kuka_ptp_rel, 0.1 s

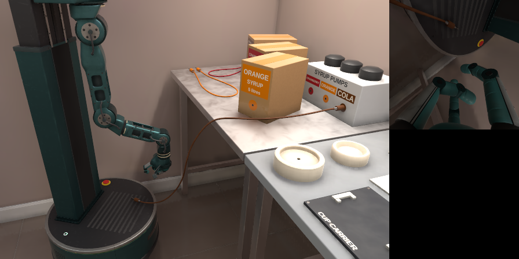R joints -23 -5 74 -2 -68 -127, 222 134 411, -54 30 -79, -69 38 62, 35, tips 0 30 106, 21 12 153, -21 12 152. Torso joints 471. Base. Camera 697 -1056 1290, -19 87 -45, 98 22 0

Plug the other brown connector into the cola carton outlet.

PTP_REL {A1 0.00, A2 -0.04, A3 0.23, A4 0.00, A5 -0.19, A6 0.00}
SET_torso({t1 -9.1})
